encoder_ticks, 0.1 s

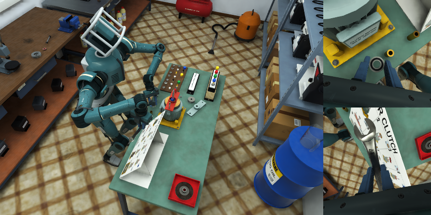R joints 127 64 -109 100 -72 101 -43, 430 -346 1101, 0 0 -100, 98 -20 0, 17. L joints 67 44 -100 129 -143 61 51, 357 61 826, 34 -36 -87, -72 -69 0, 34. Torso joints 384. Base. Camera 737 -1047 2150, -18 63 -76, 95 32 4
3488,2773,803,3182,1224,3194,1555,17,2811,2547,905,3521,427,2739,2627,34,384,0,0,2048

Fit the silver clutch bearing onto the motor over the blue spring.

3489,2773,803,3182,1225,3195,1555,0,2880,2528,981,3585,520,2863,2713,0,385,0,0,2048
